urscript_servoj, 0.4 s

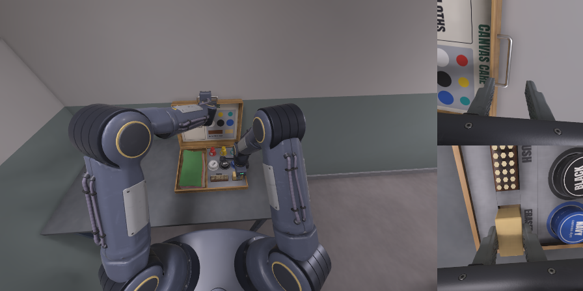R joints -29 52 -28 104 3 31 97, 456 -130 66, 0 -1 -100, 100 2 0, 31. L joints -39 41 -16 86 -107 28 20, 686 23 389, 94 1 -34, 34 0 94, 41. Torso joints 569. Base. Head -3 49. Camera 52 -4 780, 66 -3 -75, -5 -100 0
servoj([-0.5074, 0.9154, -0.4818, 1.8121, 0.0507, 0.5403, 1.6933]) # right
rq_move(184) # right
servoj([-0.6759, 0.7105, -0.2878, 1.5083, -1.8592, 0.4945, 0.3563]) # left
rq_move(160) # left
set_torso([0.569])
set_base([0.000, 0.000, 0.0000])
set_head([-0.0494, 0.8505])

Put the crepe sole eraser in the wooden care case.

servoj([-0.4870, 0.9344, -0.4679, 1.8083, 0.0587, 0.5190, 1.6832]) # right
rq_move(192) # right
set_head([-0.0473, 0.8510])
